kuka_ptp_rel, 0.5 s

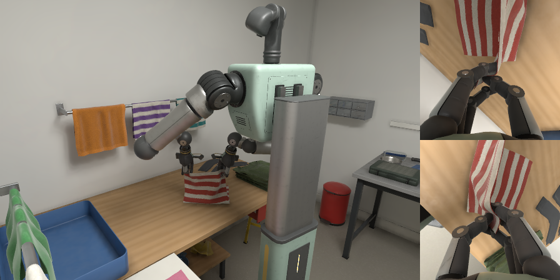R joints 6 20 -62 117 29 -89 49, 379 -7 948, 33 9 -94, 92 -24 30, 0, tips 0 -3 144, 23 -4 145, 0 10 150, -23 -12 139. L joints 33 41 -52 106 -71 -43 87, 491 155 952, 27 -18 -95, -73 60 -32, 0, tips 0 -5 141, 23 7 143, 0 -15 152, -23 13 139. Torso joints 935. Base. Camera -688 713 1550, 82 -49 -30, -51 -86 1

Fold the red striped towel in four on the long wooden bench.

R: PTP_REL {A1 -5.21, A2 -9.41, A3 16.79, A4 -8.21, A5 -3.13, A6 -1.50, A7 -12.32}
L: PTP_REL {A1 8.77, A2 -9.20, A3 -7.16, A4 -15.51, A5 -1.62, A6 1.32, A7 -0.85}
L: GRIP(0.6)
SET_torso({t1 1.3})
